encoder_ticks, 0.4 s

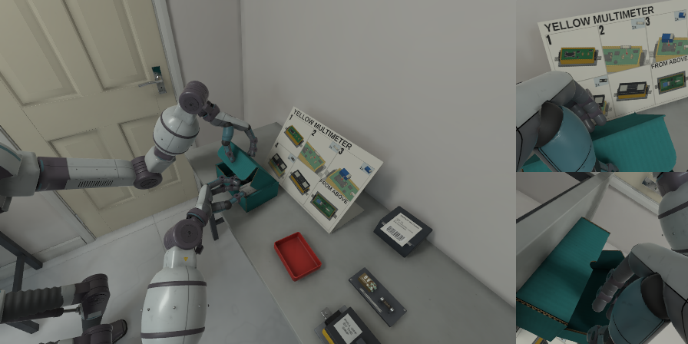R joints 78 46 -52 127 9 -33 -36, 770 -37 918, 100 4 -7, -3 100 1, 20, tips 22 30 153, 30 71 154, 5 70 153. L joints 90 13 -18 102 35 -105 47, 837 57 981, -3 -43 -90, -100 -7 7, 59, tips 21 -19 153, 29 -98 155, 6 -98 154. Torso joints 276. Base. Camera 567 -559 1516, 35 64 -68, 88 -47 1
2936,2571,1457,3491,2147,1671,1644,20,22,30,153,30,71,154,5,70,153,3067,2195,1844,3206,2450,849,2578,59,21,-19,153,29,-98,155,6,-98,154,276,0,0,2048

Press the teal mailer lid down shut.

2914,2667,1527,3518,2214,1677,1712,38,22,27,153,30,84,155,6,85,155,3105,2225,1797,3148,2514,826,2658,48,21,-22,153,29,-98,155,6,-98,154,276,0,0,2048
